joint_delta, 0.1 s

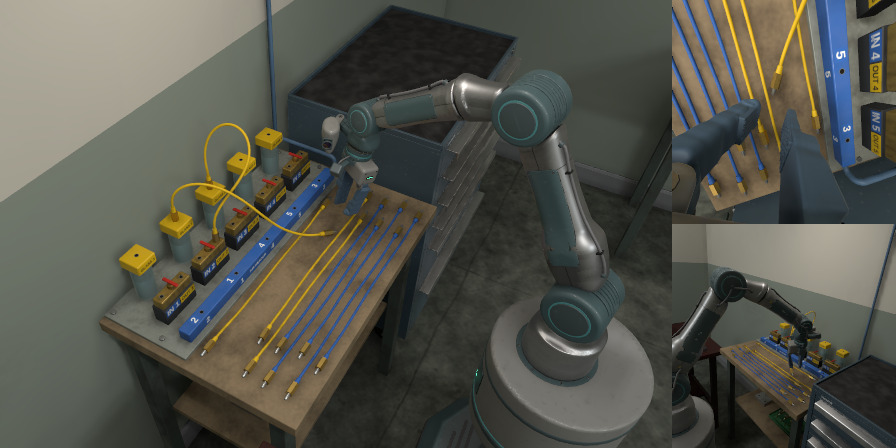R joints 14 25 98 11 48 100, 607 -112 86, 19 10 -98, 84 -53 11, 30. Torso joints 27. Base. Camera 175 866 1051, 30 -65 -70, -90 -44 3

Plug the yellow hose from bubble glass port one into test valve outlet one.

R470516504489478534500 B500500500
